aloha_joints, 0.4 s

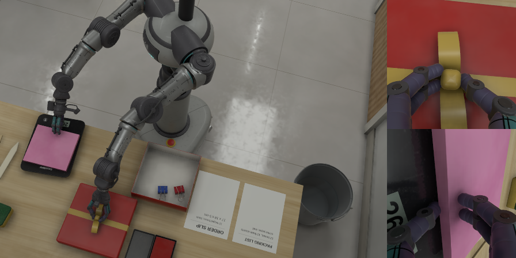R joints 98 -22 6 30 38 -31 -56, 519 85 38, 45 56 -69, 44 54 72, 13, tips 0 -14 98, 8 11 97, -8 11 97. L joints 94 9 -52 32 40 -32 109, 528 430 46, 48 49 -73, 71 -71 0, 12, tips 0 11 96, 8 -12 97, -8 -12 97. Torso joints 183. Camera 545 832 1394, -29 -35 -89, -86 50 9
[1.646, 0.153, -0.901, 0.565, 0.692, -0.559, 1.910, 0.14, 0.000, 0.011, 0.096, 0.008, -0.012, 0.097, -0.008, -0.012, 0.097, 1.702, -0.375, 0.097, 0.518, 0.656, -0.544, -0.982, 0.16, 0.000, -0.014, 0.098, 0.008, 0.011, 0.097, -0.008, 0.011, 0.097, 0.183]

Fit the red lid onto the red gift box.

[1.719, 0.136, -0.897, 0.617, 0.684, -0.583, 1.875, 0.00, 0.000, -0.001, 0.091, 0.008, -0.002, 0.093, -0.008, -0.003, 0.094, 1.732, -0.368, 0.114, 0.570, 0.663, -0.528, -1.002, 0.20, 0.000, -0.016, 0.098, 0.008, 0.013, 0.097, -0.008, 0.013, 0.097, 0.183]
